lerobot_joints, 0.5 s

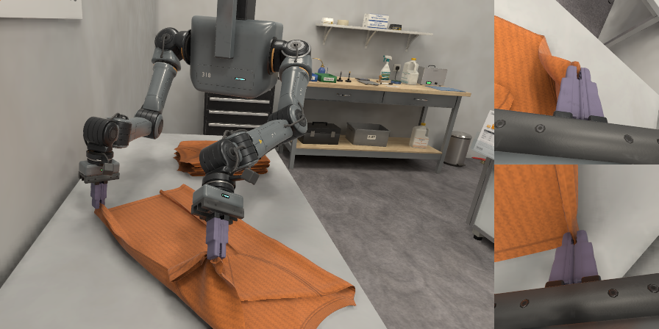R joints 33 -3 -14 73 11 -102 121, 613 -157 843, 8 -4 -100, 88 -47 9, 4. L joints 56 12 -35 45 2 -53 -102, 837 291 944, 73 30 -62, 62 -67 41, 3. Torso joints 409. Base. Camera 1397 500 1344, -90 -27 -35, -31 95 8
{"right_j1.pos": 32.9, "right_j2.pos": -2.5, "right_j3.pos": -14.4, "right_j4.pos": 73.0, "right_j5.pos": 10.8, "right_j6.pos": -101.9, "right_j7.pos": 121.2, "right_grip.pos": 5, "left_j1.pos": 55.6, "left_j2.pos": 12.1, "left_j3.pos": -35.0, "left_j4.pos": 45.1, "left_j5.pos": 1.9, "left_j6.pos": -53.0, "left_j7.pos": -102.3, "left_grip.pos": 4, "t1.pos": 408.6, "forward.pos": 0.0, "left.pos": 0.0, "turn_left.pos": 0.0}

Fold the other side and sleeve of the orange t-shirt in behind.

{"right_j1.pos": 25.2, "right_j2.pos": 6.5, "right_j3.pos": -31.0, "right_j4.pos": 92.5, "right_j5.pos": 14.7, "right_j6.pos": -101.8, "right_j7.pos": 131.9, "right_grip.pos": 7, "left_j1.pos": 48.1, "left_j2.pos": 14.9, "left_j3.pos": -29.4, "left_j4.pos": 59.7, "left_j5.pos": 8.0, "left_j6.pos": -63.0, "left_j7.pos": -94.9, "left_grip.pos": 0, "t1.pos": 408.6, "forward.pos": 0.0, "left.pos": 0.0, "turn_left.pos": 0.0}
